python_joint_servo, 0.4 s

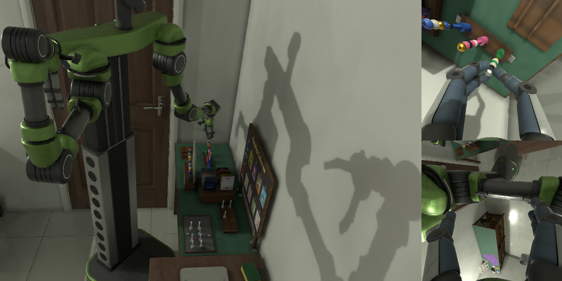R joints 58 78 109 4 108 -3, 188 -403 1703, -23 36 -90, 56 -71 -42, 126, tips 0 -75 146, 12 74 147, -12 74 147. L joints 93 20 57 -25 -67 -108, 42 713 887, 23 -10 -97, -90 37 -25, 4, tips 0 10 146, 12 -12 148, -12 -10 147. Torso joints 832. Base. Camera 1021 -940 2165, -42 71 -56, 83 55 9
right.servo_j([1.010, 1.356, 1.910, 0.067, 1.881, -0.060])
right.gripper.move(0.126)
right.move_thumb(0.000, -0.075, 0.146)
right.move_index(0.012, 0.074, 0.147)
right.move_middle(-0.012, 0.074, 0.147)
left.servo_j([1.627, 0.349, 0.993, -0.435, -1.176, -1.884])
left.gripper.move(0.004)
left.move_thumb(0.000, 0.010, 0.146)
left.move_index(0.012, -0.012, 0.148)
left.move_middle(-0.012, -0.010, 0.147)
torso.move(0.832)
base.move(0.000, 0.000, 0.000)

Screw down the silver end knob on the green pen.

left.servo_j([1.638, 0.326, 1.029, -0.154, -0.920, -2.795])
left.gripper.move(0.000)
left.move_thumb(0.000, 0.006, 0.144)
left.move_index(0.012, 0.005, 0.140)
left.move_middle(-0.012, -0.007, 0.146)
